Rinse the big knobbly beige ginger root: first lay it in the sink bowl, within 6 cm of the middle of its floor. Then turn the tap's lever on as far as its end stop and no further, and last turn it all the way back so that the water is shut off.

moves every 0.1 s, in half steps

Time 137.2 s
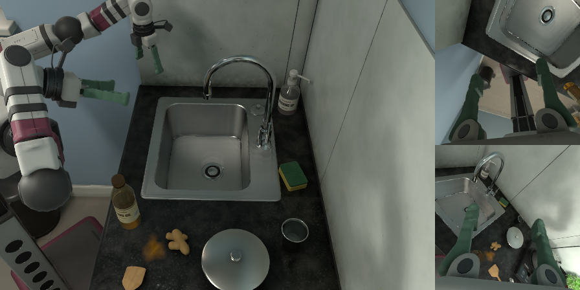C548 R443641421584544533549466420100e420639353 L440695521500600500568500427100e383658515

hold
R500494500e500494500 L500494500
R500480500e500480500 L500480500e500480500
R498466500e500466500 L498466500e500468500
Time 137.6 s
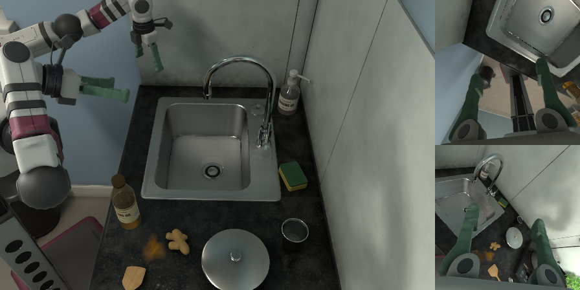C548 R443639421584544533549466420100e420637353 L440693521500600500568500427100e383656515

R498460500e498458500 L498460500e500460500
R498462502e502462500 L500464500e500464500
R500474502e504474501 L500474500e500476500
hold
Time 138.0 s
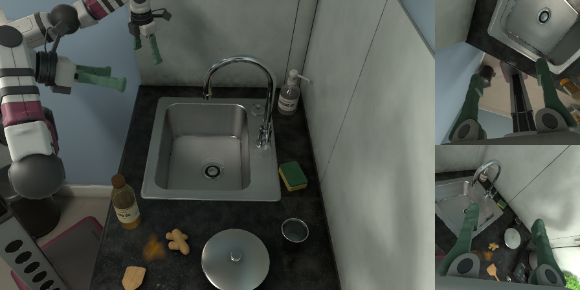C548 R442631421584544533549466420100e420630353 L440685521500600500568500427100e384649515

hold
hold
hold
hold
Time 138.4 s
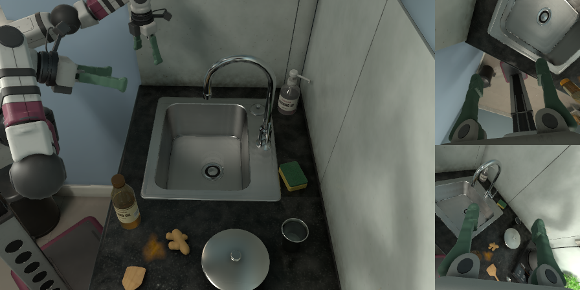C548 R443631421584544533549466420100e420630353 L440685521500600500568500427100e384649515

R510508512499500504500
R528520525498500510500
R550534541499498516500
R564544552498496520500 L502502502
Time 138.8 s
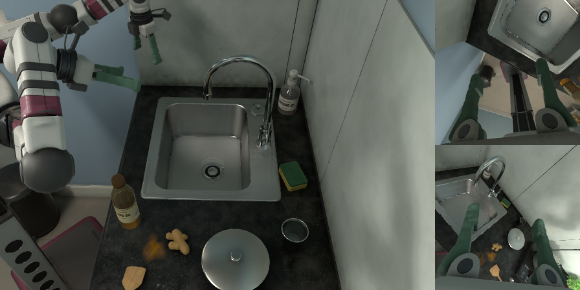C548 R450637428579552533553470421100e424629356 L440685521500600500568500427100e384649515

R572552553500496522500
R572556549500496522500
R571560545502494523500
R570560539504494521500
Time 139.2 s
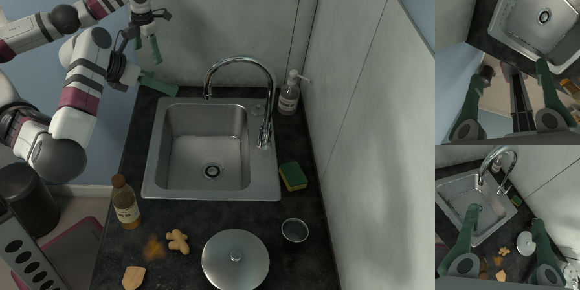C548 R467650438567565536560480423100e428628360 L440685521500600500568500427100e383649515

R573564533507492519500
R574568527507492519500
R573574521509492520500
R569576514511492518500
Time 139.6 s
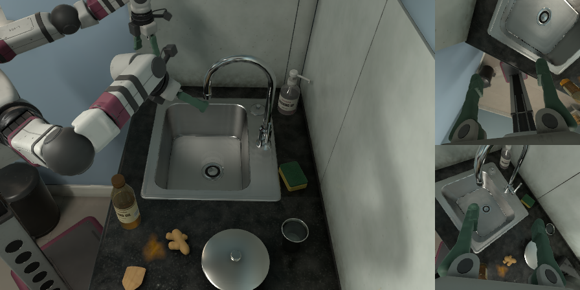C548 R483666443554573543567494426100e431627364 L441685521500600500568500427100e383649515

R560580507512492514500
R555582498512492512500
R549582488514494511500
R542580483515498509500
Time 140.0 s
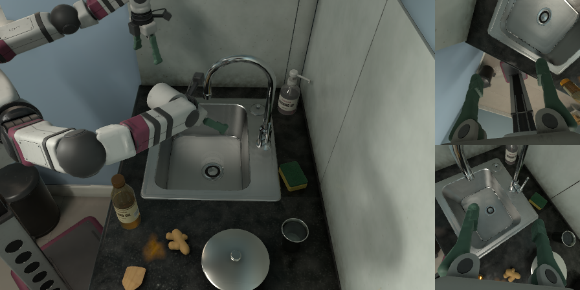C548 R494684442544573552570508429100e436631366 L440685521500600500568500427100e383649515

R534572478513500506500
R527562472509502504500
R517554471510502502500
R511550472510504502500
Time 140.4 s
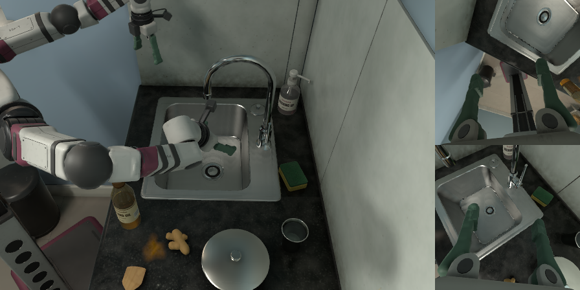C548 R499696437542571557569516430100e438637364 L440685521500600500568500427100e383649515

R506548468508504499500
R500548465508504499500
R494550462508506501500
R489554457506508501500
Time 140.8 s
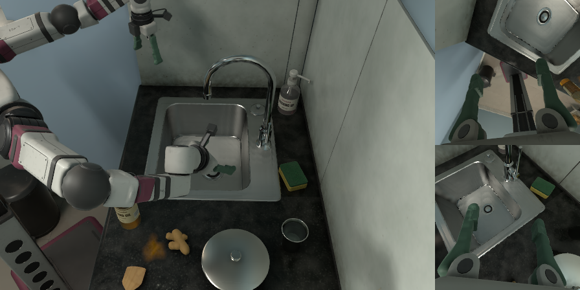C548 R499709428544567560566522428100e436645358 L440685521500600500568500427100e383649515

R480562452503512496500
R471572446499516494500
R460572442497522493500e452564451
R450568440494526491500e434576448
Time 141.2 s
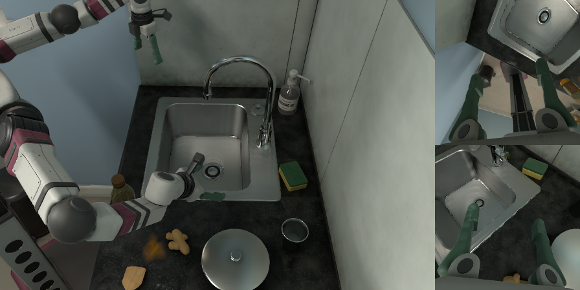C548 R492724416555564553556519419100e428659348 L441685521500600500568500427100e383649515

R441560433490528488500e429564453
R440546428488528486500e424550460
R443534421488526486500
R450528418490524486500
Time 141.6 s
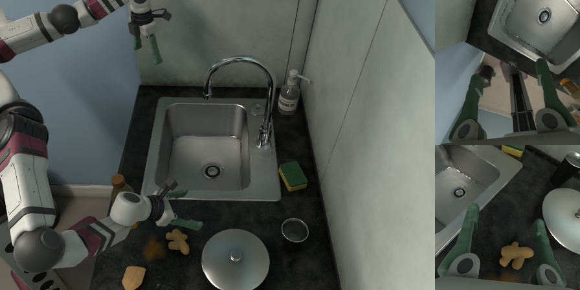C548 R479734399571561535539507408100e411670338 L440685521500600500568500427100e383649515

R458524426492520488500
R469520436493516493500
R482516452495512495500
R489512470496506497500
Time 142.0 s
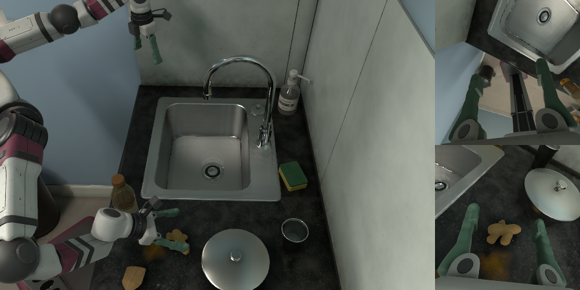C548 R473738387578557524528501404100e399673335 L440685521500600500568500427100e383649515

R495506483496504499500
R499502494498502500500
hold
hold
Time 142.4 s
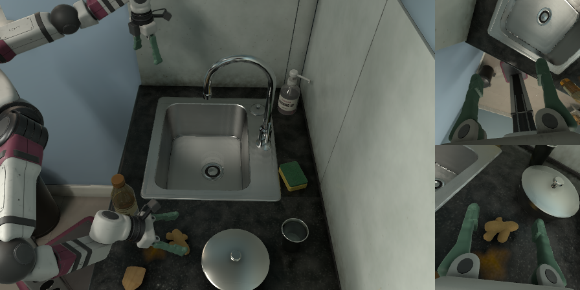C548 R473739385579557522527500404100e397674335 L440685521500600500568500427100e383649515

R504518503499494504500
R507536505497488508500
R508546503497488508500
R506548503499490506500
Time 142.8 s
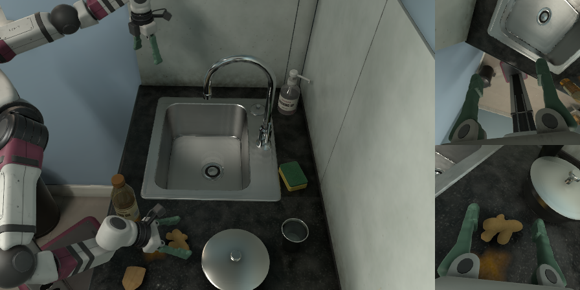C548 R474747386574561527534500406100e394683336 L440685521500600500568500427100e383649515

R501536504
R500520502
R500510500
hold
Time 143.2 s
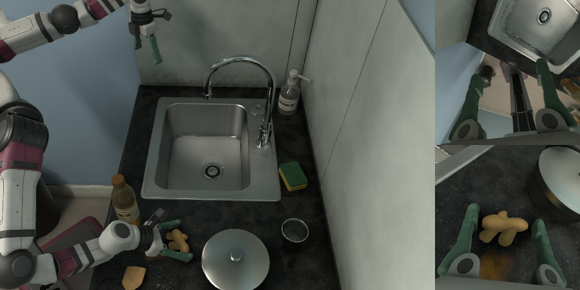C548 R475751386574561528536500407100e390692339 L440685521500600500568500427100e383649515

hold
R498498500500500500460
R498498500500500500460
R500500500500500500460
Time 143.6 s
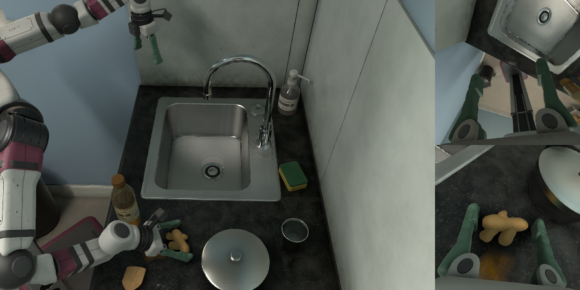C548 R474751386574562528536500407100e390691339 L440685521500600500568500427100e383649515

R500500500
hold
R500500500500500500460
R500500500500500500460
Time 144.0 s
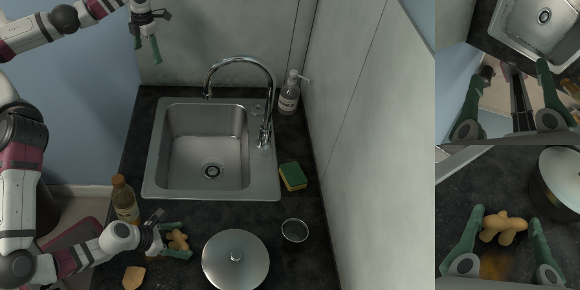C548 R475751386574562528536500407083e390691339 L440685521500600500568500427100e383649515

R500500500500500500490
R500500500500500500490
R502502500500500500490
R502502500502500500490
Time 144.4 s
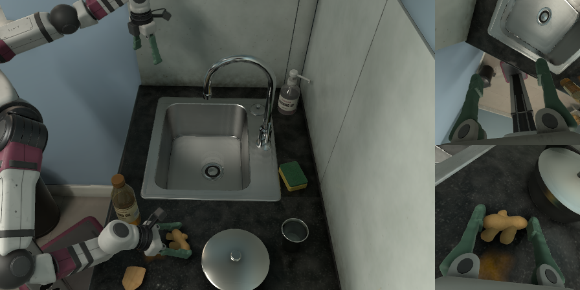C548 R474751386574561528536499407080e390691339 L440685521500600500568500427100e384649515

R502504500502500500490
R502504498500500502490
hold
R504504499502500500490
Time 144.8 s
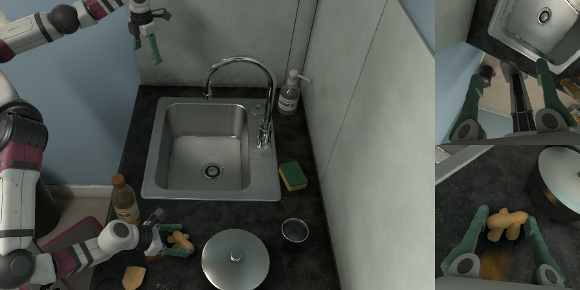C548 R474751386574562528536500407068e390691339 L440685521500600500568500427100e383649515

R504502501502500500460
R500500500500498500490
R500500502500498500490
R500500502500500500490
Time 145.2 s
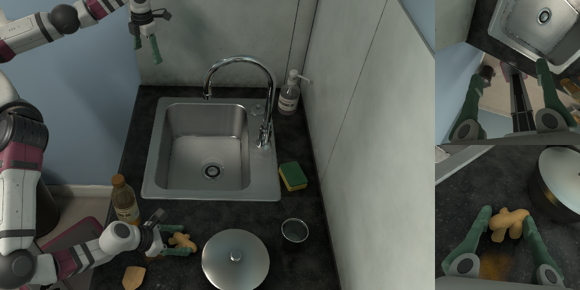C548 R475751386574561529536500407059e390691339 L440685521500600500568500427100e383649515

R500500502500500500490
R500500500500500500490
hold
hold
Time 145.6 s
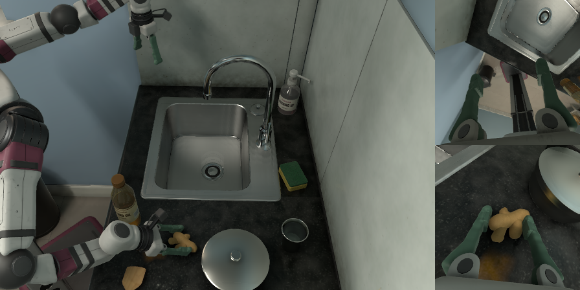C548 R475751386574561528536500407058e390691339 L440685521500600500568500427100e383649515

hold
R500498500
R500484500498500498500
R500468500497500495500
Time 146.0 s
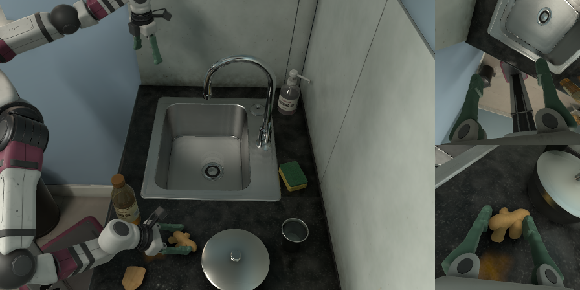C548 R475750386574561528536499407058e391689338 L440685521500600500568500427100e383649515

R502454502490500488500
R505446505485500481500
R506456503485502481500
R504472501487502483500
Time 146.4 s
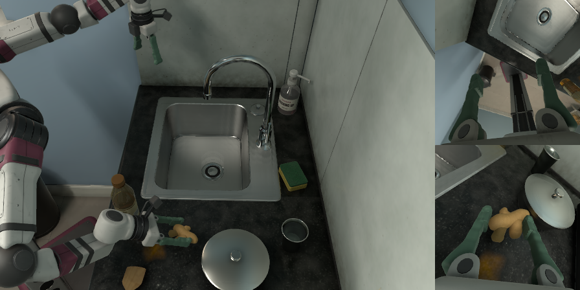C548 R476739387581554521534485407058e395681336 L440685521500600500568500427100e383649515

R502486500
hold
hold
R500500500
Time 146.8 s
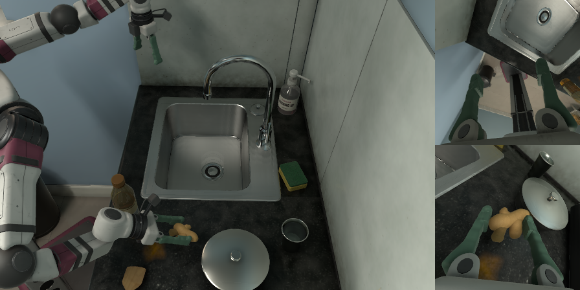C548 R476738387583552520534483408058e394682336 L440685521500600500568500427100e383649515

R504496503498500498500
R518478511
R537460523497498495500
R559450533495500495500
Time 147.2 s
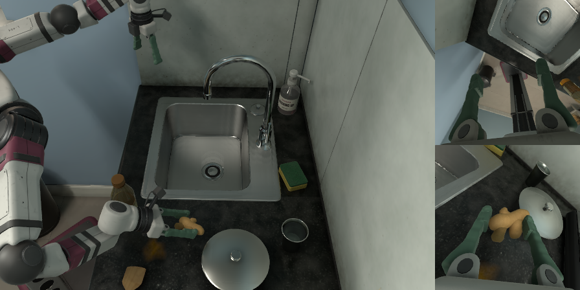C548 R482732390584551520534480408058e400679336 L440685521500600500568500427100e384649515

R576446540494502497500
R582446541494504499500
R582446541496506499500
R580442541498508502500
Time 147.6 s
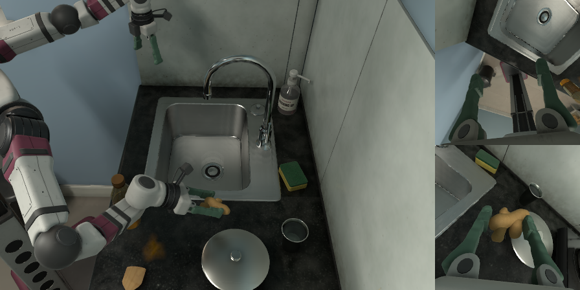C548 R498722398584551516532477408058e417675342 L441685521500600500568500427100e383649515

R576438542497508504500
R567438546497508506500
R558440549499506508500
R552440550498504510500
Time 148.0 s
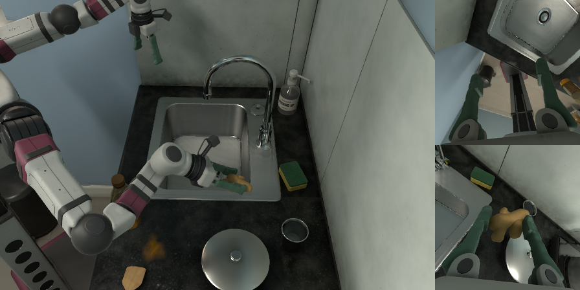C548 R515707409582557510527477407058e431681353 L440685521500600500568500427100e383649515

R549438547498504512500
R543438542498504514500
R540438540497504516500
R533438544497504518500
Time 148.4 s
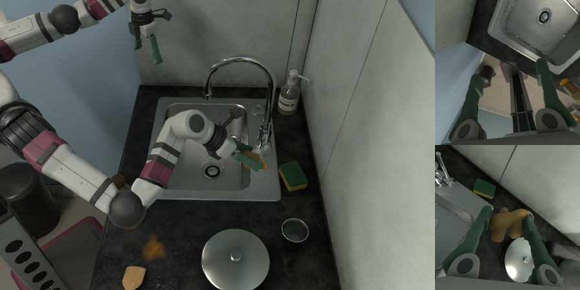C548 R524693419574566506527478406058e445687372 L440685521500600500568500427100e384649515

R523444551497504520500
R514464568496506522500
R503486584494508521500
R490514592489510516500
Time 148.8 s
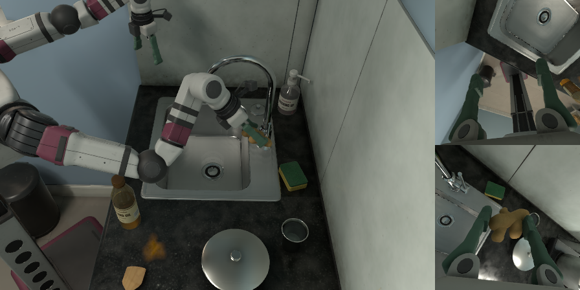C548 R526688434562578501527479406058e456687404 L441685521500600500568500427100e384649515

R478540590486512510500
R470562576485510505500
R464574563485508503500
R463584546487506502500
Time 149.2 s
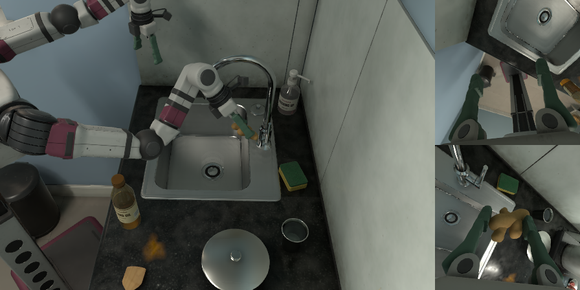C548 R521700450558581488522471407058e450695429 L440685521500600500568500427100e383649515

R463592536491504503500
R465596528
R465598524500500502500
R464598522502498502500
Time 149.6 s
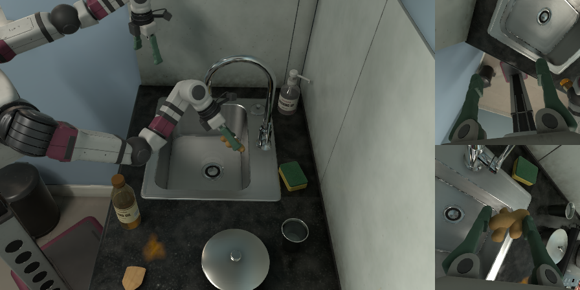C548 R512724457556581484521467408058e439707434 L440685521500600500568500427100e383649515

R463596524505496505500
R462594530507494505500
R461594536508492503500
R460592542508490503500
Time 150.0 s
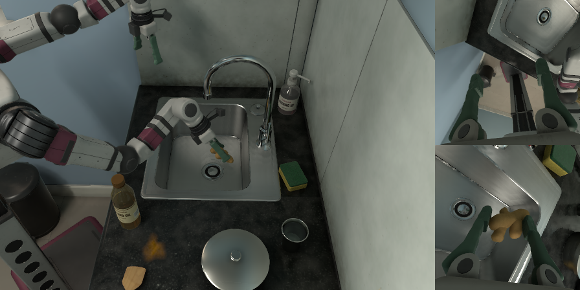C548 R503746464554583491527472408058e428717434 L440685521500600500568500427100e384649515

R459588548509488506500
R461586550511488506500
R460586552511486506500
R463588550513484506500
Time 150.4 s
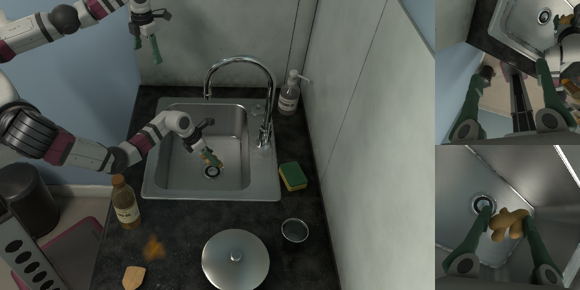C548 R494765475551586502537480409058e419722437 L440685521500600500568500427100e383649515

R467588547515482509500
R473590538514482511500
R483590527514482513500
R493574517514484513500
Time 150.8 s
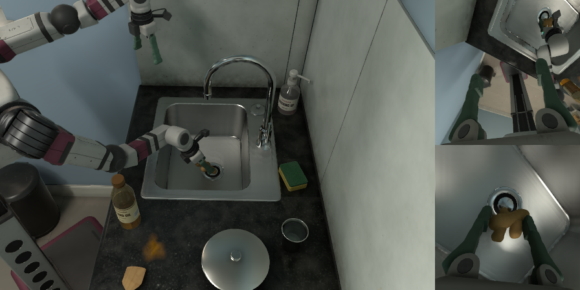C548 R489784483543589515549491413058e418722439 L440685521500600500568500427100e383649515

R501552508510488510500
R502534500507492507500
R502518498506494503530
R502508498
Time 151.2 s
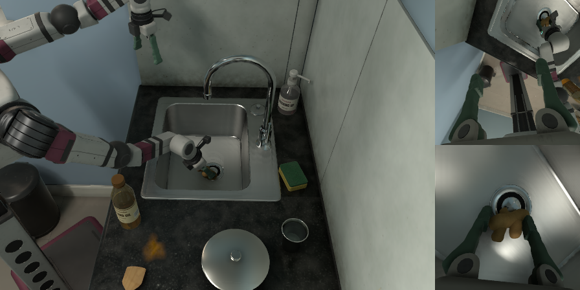C548 R490792484537590524555500417058e422718440 L440685521500600500568500427100e383649515

hold
hold
hold
hold
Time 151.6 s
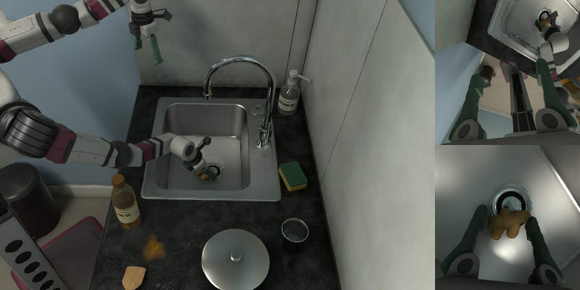C548 R490793484537590524555500417079e422718440 L441685521500600500568500427100e383649515

hold
hold
hold
hold
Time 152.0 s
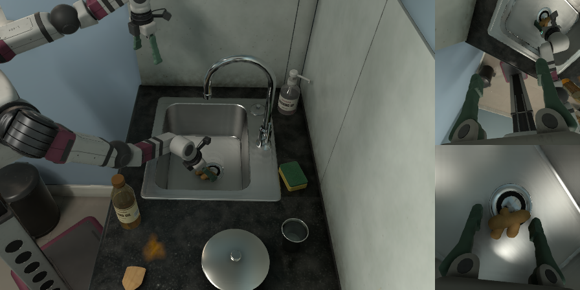C548 R489793484537590524555500417088e422718440 L440685521500600500568500427100e383649515

R500492500500502500500
R498482500501506496500
R497464495502510490500
R500446490503514484460
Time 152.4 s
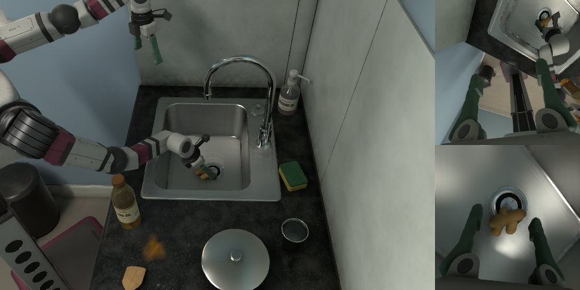C548 R489788483541588523552499414088e419722437 L440685521500600500568500427100e383649515

R519432487506518479460
R539422485507522475460
R558420484505522474500
R570422486505520474460
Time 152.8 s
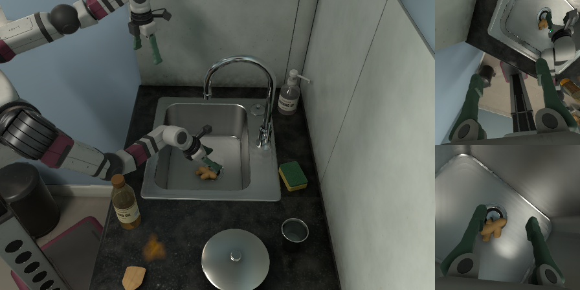C548 R499770479561577518535494407072e416725434 L440685521500600500568500427100e383649515

R573420487505520474460
R570420484504522476462
R571422480505520474500
R571424478505518474500
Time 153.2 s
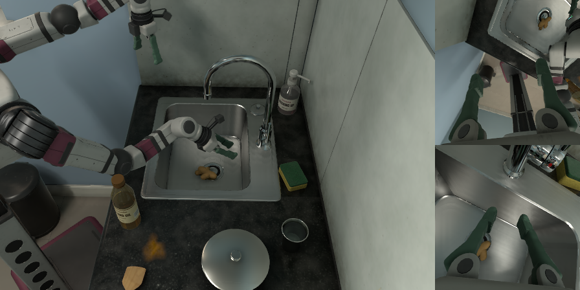C548 R515753476576564511520493402036e423721434 L440685521500600500568500427100e383649515

R565422477506516477500
R559416476508514479500
R553410477508512479500
R548408480509508481500
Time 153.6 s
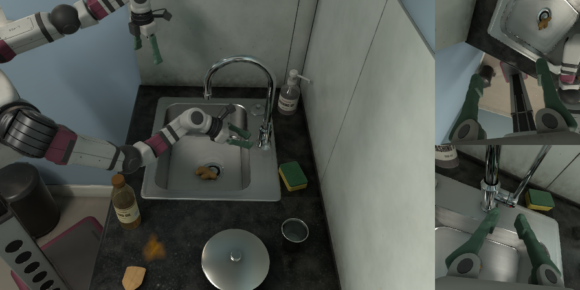C548 R528733471586550506509497400030e431716433 L440685521500600500568500427100e383649515

R549410484509506481500
R553416489512504480500
R554440493511502482500
R553462499511500486483
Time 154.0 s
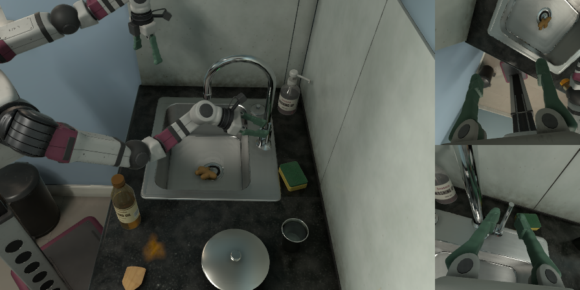C548 R540718469592538507506504400030e438709432 L440685521500600500568500427100e383649515

R540480501508498491500
R522492502505498495500
R508496501
R502498500
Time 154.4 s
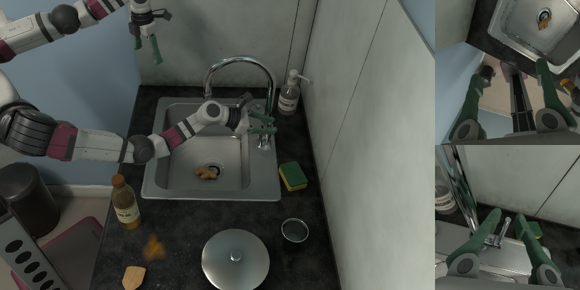C548 R544716469593534509507507401022e442705433 L440685521500600500568500427100e383649515

hold
R498500500500500500482
hold
hold
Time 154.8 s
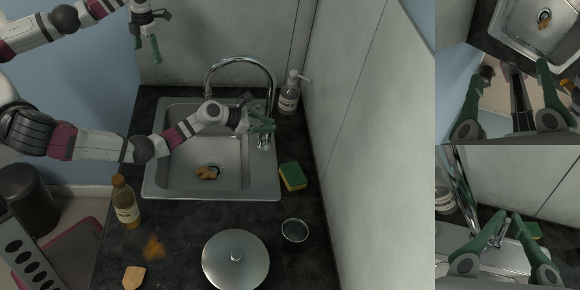C548 R544715469594534509507508401008e442705433 L440685521500600500568500427100e383649515

hold
R498502500
hold
hold
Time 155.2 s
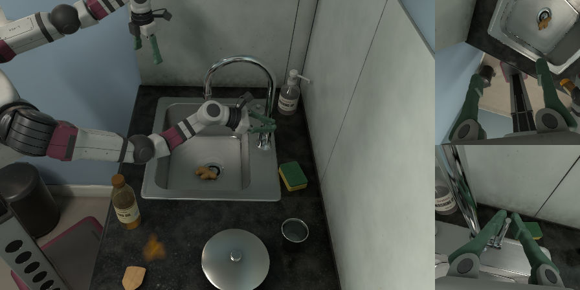C548 R545715469594534510507508401005e442705433 L441685521500600500568500427100e383649515

hold
hold
hold
R486500500500502498500
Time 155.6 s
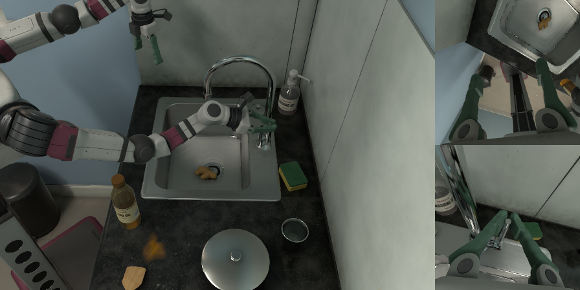C548 R545716469594534510507508401004e442704434 L441685521500600500568500427100e384649515

R478500500499504496500
R465502500499504496500
R455504500499504496500
R451506499499506496500
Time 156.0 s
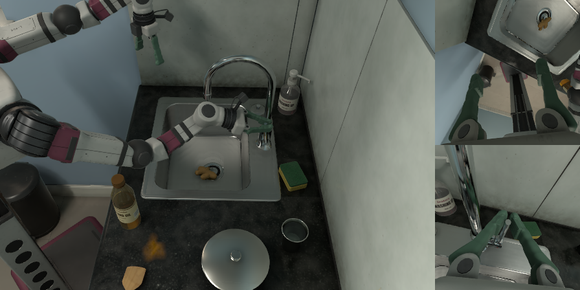C548 R541716469596528507505507400004e439708433 L441685521499600500568500427100e384649515

R451510499499506496500
R455512500501506496500
R455514500503506496500
R455518500503506496500
